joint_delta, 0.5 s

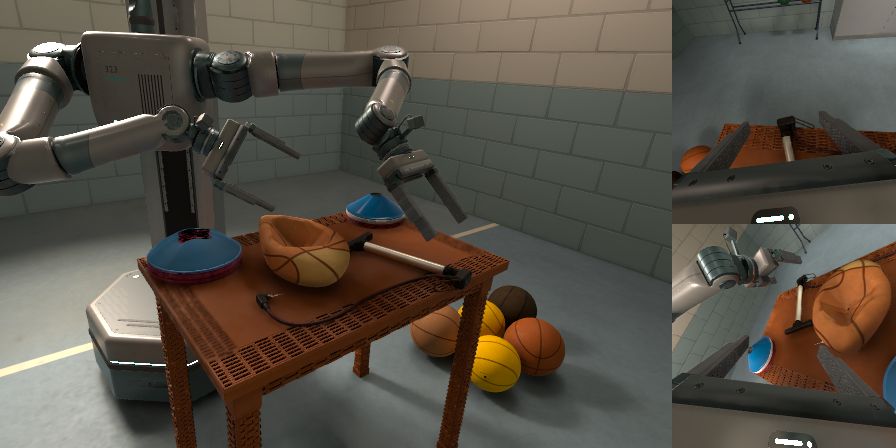R joints 65 -11 -84 107 -134 47 84, 326 418 774, -8 89 -46, 53 -35 -77, 128. L joints 58 103 -77 116 37 -59 -91, 453 769 734, 46 57 -68, 78 -62 0, 128. Torso joints 471. Camera 1219 564 1021, -93 -2 -36, -4 100 4

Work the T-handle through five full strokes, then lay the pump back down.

L504505513503516491484500
